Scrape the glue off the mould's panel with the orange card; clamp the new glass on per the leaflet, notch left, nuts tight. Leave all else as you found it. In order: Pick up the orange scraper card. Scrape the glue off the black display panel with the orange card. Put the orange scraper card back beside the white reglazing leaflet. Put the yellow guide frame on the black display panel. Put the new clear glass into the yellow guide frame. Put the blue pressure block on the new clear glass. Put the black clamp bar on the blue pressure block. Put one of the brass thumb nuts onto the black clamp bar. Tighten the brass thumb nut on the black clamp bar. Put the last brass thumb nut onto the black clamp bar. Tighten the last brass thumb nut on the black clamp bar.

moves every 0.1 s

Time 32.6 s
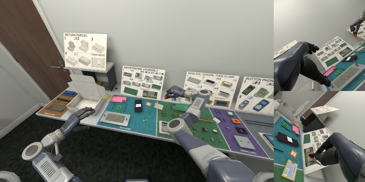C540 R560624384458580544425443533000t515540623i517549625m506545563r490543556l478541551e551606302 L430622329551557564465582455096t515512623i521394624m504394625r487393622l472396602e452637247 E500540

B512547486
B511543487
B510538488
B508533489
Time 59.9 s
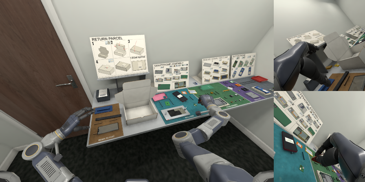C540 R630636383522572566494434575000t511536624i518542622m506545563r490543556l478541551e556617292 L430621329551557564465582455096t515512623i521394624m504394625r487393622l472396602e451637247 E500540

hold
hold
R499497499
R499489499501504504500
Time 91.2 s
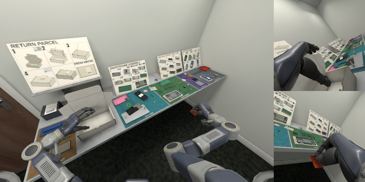C540 R607636359483580557509443582000t514535625i518543622m507545563r490543556l478542551e547625283 L430621329551557564465582455096t515512623i521394624m504394625r487393622l472396602e453637248 E500540

hold
hold
hold
hold
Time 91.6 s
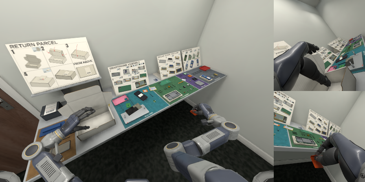C540 R606636359483580557510444582000t514535625i518543622m507545563r490543556l478542551e545625283 L430621329551557564465582455096t515512623i521394624m504394625r487393622l472396602e452637247 E500540

hold
hold
Li499500500m500507500r500502500
Li497500500m500533494r500520501l501508504
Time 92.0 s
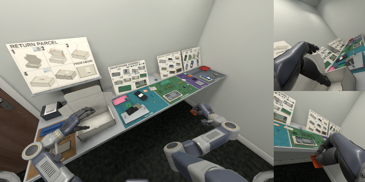C540 R606636359483580557510443582000t514535625i518543622m507545563r490543556l478542551e546625283 L430621329551557564465582455096t515512623i521394624m504396625r487394622l472396602e452637247 E500540

Li495500500m501555473r501551487l503537506
Lm502549457r502561457l507560486
Li497500500m502525462r502539448l506551460
Lr502513465l507523456
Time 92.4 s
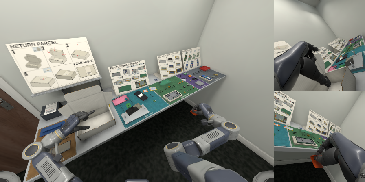C540 R606636359483580557509443582000t514535625i518543622m507545563r490543556l478542551e546625283 L430621329551557564465582455071t515512623i516396624m506455584r489459581l479458588e452637247 E500540

Rt505521493i503485490 Lm500502493r501500486l501504476
Rt506521492i503486491 Lm500500495r500500495l500500492
R497499499 L502499500t500496501i500508501m500500496l500499495
R484499502499497500500 L511498507496500503500t500488501i500516501
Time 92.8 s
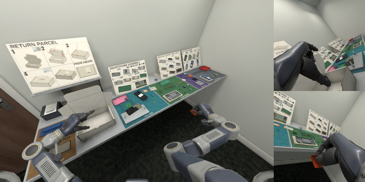C540 R606636359483580557510444582000t514535625i518543621m507545563r490543556l478542551e545625283 L430621329551557564465582455069t515511623i515398625m506456575r490460567l479461562e452637247 E500540

R469499504498495500500t506520492 L521497515492501506500t500487501i500515501
R457498506497494500500t506521493i503485491 L530496522489501508500t500487500i500513500
R450497507497492500500e480504486 L536497527488500510500t500488500i500513500
R448496507497492500500e480503487 L539498528487500511500t500487500i500506500
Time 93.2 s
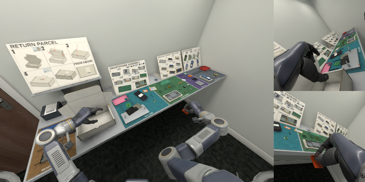C540 R588636362478582552501447585000t514535625i518543621m507545563r490543556l478542551e538627277 L442621338544572554455569444042t515494624i515418625m506456574r490460566l479461560e453637250 E500540

R448496507497492500500e482503486 L540500528487501511500t500489500i500505500
R448497507496492499500e484502487 L540502529487501510500t500496500i500505500
R448497507497492499500e486501488 L540505529487500510500t501487498i502518497m500500498r500499498l500500498
R447500507497492500500e487501489 L539509529488500511500t500499500i500502500m500499500r500499500l500501500
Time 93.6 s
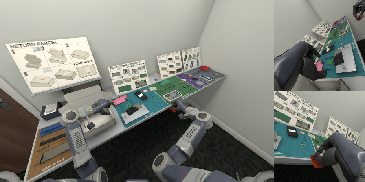C540 R565634365473585545491451587000t514535625i518543621m507545563r490543556l478542551e531628271 L459623350532587537445549432025t515482624i516428625m506457574r490460566l479461559e456634261 E500540

R447503507497492500500e488500490 L539513528488500511500i499495500m500500501l500500501
R448506508497492499500e489499491 L538517527488501510500t499504501i499491501r500500501l500500501
R451509507497493499500e490499493 L537520526489501510500
R461511505497494500500e492499495 L535524525490500510500
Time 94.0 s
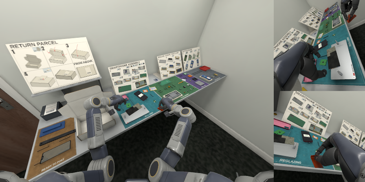C540 R542637368469588537480456588000t514535625i518543621m507545563r490543556l478542551e526628266 L475631362518596520438527426028t515483625i515423625m506456575r490459566l478461560e462629272 E500540

R472509503498495500500e495499497 L534528524490500509500
R486505501e497499499 L532531523490501509500
L529532520491501509500
R500500499 L522528515493500507500
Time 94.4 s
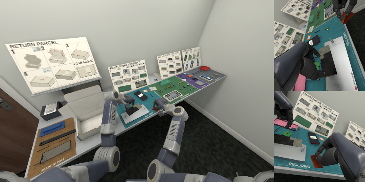C540 R535640369468588534477457587000t514535625i518543621m507545563r490543556l478542551e525628265 L488644372504600505435506424028t515483625i515423625m506456575r490459566l478461560e467623281 E500540

L515521510495500504500
L507512504498500502500
R500499498 L502504500
hold
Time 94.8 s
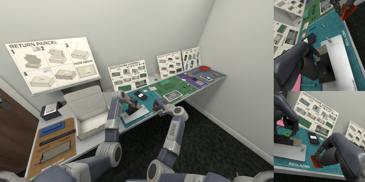C540 R535640369468588534477457587000t514535625i518543621m507545563r490543556l478542551e525628265 L492650375500600500435500424028t515483625i515423625m506456575r490459566l478461560e469621283 E500540

hold
L499507498
L499515497
L499518497
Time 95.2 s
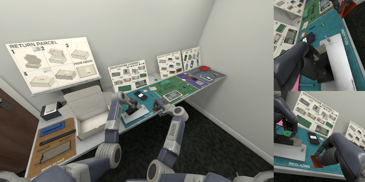C540 R535640369468588534477457587000t514535625i518543621m507545563r490543556l478542551e525628265 L492653374500600500435500424028t515483625i515423625m506456575r490459566l478461560e468622282 E500540

L500515497501500499500
L500510498
L500507498
hold
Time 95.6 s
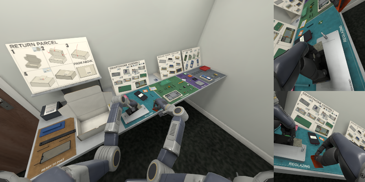C540 R535640369468588534477457587000t514535625i518543621m507545563r490543556l478542551e525628265 L492658374501600501435501424028t515483625i515423625m506456575r490459566l478461560e467623280 E500540

hold
hold
L500501498500501500500
L500501496500502500500
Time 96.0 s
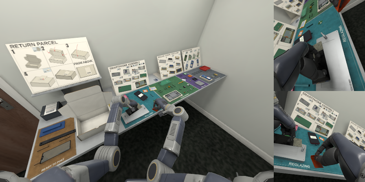C540 R535640369468588534477457587000t514535625i518543621m507545563r490543556l478542551e525628265 L492658374501600501434501425028t514483625i515423625m506456575r490459566l478461560e467623280 E500540

L500501494500502500500
L501501492500503500500
L502501491500504500500t501501499
L502501490500504500500
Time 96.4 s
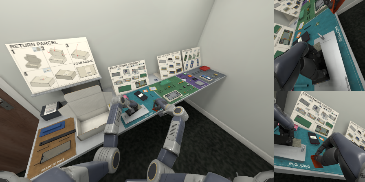C540 R535640369468588534477457587000t514535625i518543621m507545563r490543556l478542551e525628265 L493658371501600501431501428028t515483624i515423625m506456575r490459566l478461560e467624279 E500540

L502501490500504500500t501502500
L502501490499505500500t500501500
L502501490499505500500t500500501
L501501491500504500500t500497500i500503500m500500499
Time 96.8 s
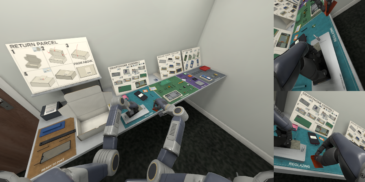C540 R535640369468588534477457587000t514535625i518543621m507545563r490543556l478542551e525628265 L494658368501600501426501432028t515483624i515423625m506456575r490459566l478461560e466625277 E500540

L501501491500503500500t500492499i500507499m500500497r500500497l501500498
L501501492500503500500t500501500i500500501m500499500r500501500l501500500
L501501494i500497501m500500501r500500501
L501501496499502500500t501506501l500500501
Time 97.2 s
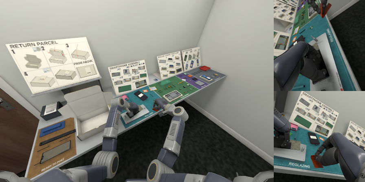C540 R535640369468588534477457587000t514535625i518543621m507545563r490543556l478542551e525628265 L494658365501600501424502435027t515482624i515424626m506456574r490460566l479461560e466626276 E500540

Lt500502501i500497500
Lt500501500
Li500498500
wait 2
L500502498499500502500t500499500
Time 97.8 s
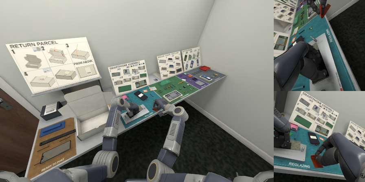C540 R535640369468588534477457587000t514535625i518543621m507545563r490543556l478542551e525628265 L494658365501600501423501436029t515484624i515423625m506456574r490460566l479461560e466626276 E500540

L500502498498500503500
L500502498498501503500i500499500
L499503497498502502500
L499503496499504501500
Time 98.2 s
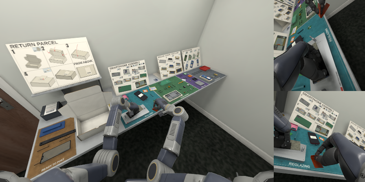C540 R535640369468588534477457587000t514535625i518543621m507545563r490543556l478542551e525628265 L494658365498600499422498437029t515483624i515421625m506456574r490460566l479461560e466626277 E500540

L499503494499506501500i501501500
L499503493499506501500
L499503493499506501500
L499503493499507500500i500502500
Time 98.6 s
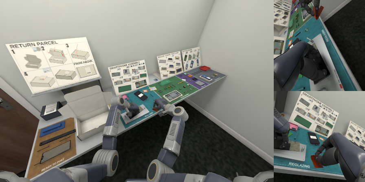C540 R535640369468588534477457587000t514535625i518543621m507545563r490543556l478542551e525628265 L494658363498600500417498444029t515483624i515422625m506456574r490460566l479461560e465626277 E500540

L499503494499506500500
L498503495499505501500
L499503495499504501500i501502500
L499503496i501503500
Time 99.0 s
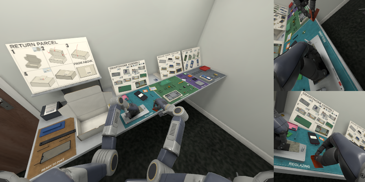C540 R535640369468588534477457587000t514535625i518543621m507545563r490543556l478542551e525628265 L494658361499600500413499450028t515483624i515422625m506456574r490460566l479461560e465626278 E500540

hold
hold
L499498499i501503501
L498494501
L497493509499499502500i500501500
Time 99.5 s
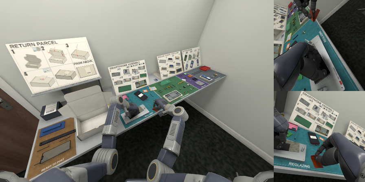C540 R535640369468588534477457587000t514535625i518543621m507545563r490543556l478542551e525628265 L493657362498600499414497450027t515483624i516425626m506456574r490460566l479461560e465625278 E500540

L497495517499498502500i499499500
L497496521499497502500i499498500
L496498523499496502500e505483521
L496498523499497502500
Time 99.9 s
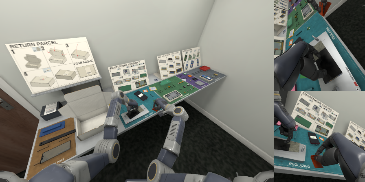C540 R535640369468588534477457587000t514535625i518543621m507545563r490543556l478542551e525628265 L492656372495600496416493446028t515483624i515424626m506456574r490460566l479461560e466619286 E500540

L496499522499497503500
L495500521499497503500
L496500518499497502500
L497502510
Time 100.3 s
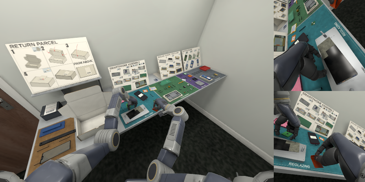C540 R535640369468588534477457587000t514535625i518543621m507545563r490543556l478542551e525628265 L490656380491599493419489443028t515483624i515423626m506456574r490460566l479461560e466612295 E500540

L500505503
L501504498
L502500496
L503499494
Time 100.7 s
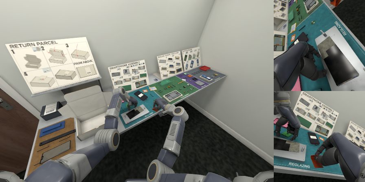C540 R535640369468588534477457587000t514535625i518543621m507545563r490543556l478542551e525628265 L490658380491599494419489443028t515483624i514423626m506456574r490460566l479461560e466611295 E500540

L504499493
L506499491
L507499490i502501499
L508500489i503502499
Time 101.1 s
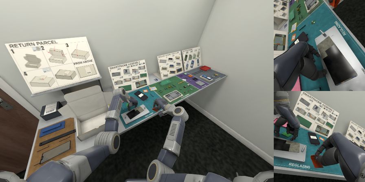C540 R535640369468588534477458587000t514535625i518543621m507545563r490543556l478542551e525628264 L491658379491599495420489441029t515483624i513421625m506456574r490460566l479461560e467613292 E500540

L510499489
L510499488i503504500
L511499488i504505500
Li504506500
